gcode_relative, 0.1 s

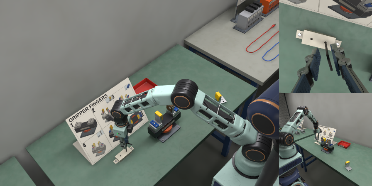R 574 266 99, 1 0 -100, 50 -86 0, 26. Base. Camera -176 749 1426, 53 -43 -73, -68 -73 -6

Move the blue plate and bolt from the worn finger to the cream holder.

G91 G1 X0.5 Y-0.7 Z11.7 A0.0 B0.0 C0.0 S66.0
